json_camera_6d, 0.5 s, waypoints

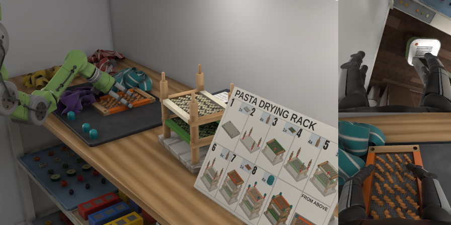R -173 -63 2064, 64 46 62, 53 32 -78, 72, tips 18 -53 150, 18 35 151, -18 80 142, -18 -83 141. L -908 -60 2052, 5 91 41, 81 20 -55, 126, tips 18 74 147, 18 -74 147, -18 -74 147, -18 74 147. Base. Camera 803, -5 -91 -41
{"right": {"position": [-0.173, -0.063, 2.064], "rotation": [0.562, -0.826, 0.041, 0.530, 0.321, -0.785], "gripper": 0.072, "thumb": [0.018, -0.053, 0.150], "index": [0.018, 0.035, 0.151], "middle": [-0.018, 0.080, 0.142], "ring": [-0.018, -0.083, 0.141]}, "left": {"position": [-0.908, -0.060, 2.052], "rotation": [0.582, -0.357, 0.730, 0.811, 0.199, -0.550], "gripper": 0.126, "thumb": [0.018, 0.074, 0.147], "index": [0.018, -0.074, 0.147], "middle": [-0.018, -0.074, 0.147], "ring": [-0.018, 0.074, 0.147]}, "base": [0.000, 0.000, 0.000]}

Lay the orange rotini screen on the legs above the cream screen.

{"right": {"position": [-0.173, -0.062, 2.065], "rotation": [0.561, -0.827, 0.041, 0.529, 0.320, -0.786], "gripper": 0.120, "thumb": [0.018, -0.068, 0.147], "index": [0.018, 0.068, 0.147], "middle": [-0.018, 0.052, 0.149], "ring": [-0.018, -0.048, 0.150]}, "left": {"position": [-0.907, -0.060, 2.052], "rotation": [0.582, -0.358, 0.730, 0.811, 0.199, -0.550], "gripper": 0.126, "thumb": [0.018, 0.074, 0.147], "index": [0.018, -0.074, 0.147], "middle": [-0.018, -0.074, 0.147], "ring": [-0.018, 0.074, 0.147]}, "base": [0.000, 0.000, 0.000]}
